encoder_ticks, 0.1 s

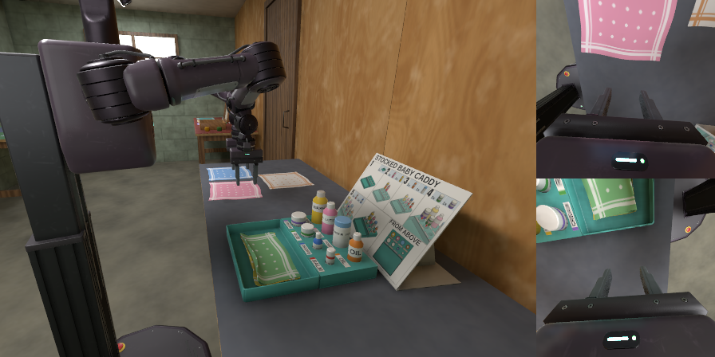R joints 102 1 -109 89 -72 12 102, 436 53 171, 0 1 -100, -97 25 0, 50. L joints 113 45 -126 103 -67 11 40, 484 242 172, 1 0 -100, 97 -25 1, 50. Torso joints 764. Base. Camera 93 -810 493, 42 85 -32, 90 -44 1
3203,2062,809,3057,1234,2180,3205,50,3330,2565,609,3215,1287,2168,2505,50,764,0,0,2048

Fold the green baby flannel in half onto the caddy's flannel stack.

3203,2061,809,3055,1234,2181,3204,50,3329,2566,609,3214,1287,2169,2503,50,764,7,37,2048
